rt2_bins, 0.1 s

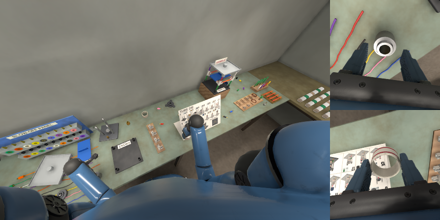R 381 -230 177, 9 -1 -100, -21 98 -3, 57. L 270 430 71, -6 6 -100, -72 -70 0, 64. Base. Camera 102 -14 902, 58 -11 -81, -19 -98 0

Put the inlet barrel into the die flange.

0 128 128 128 128 128 128 132 128 128 121 128 128 128 80 128 128 128
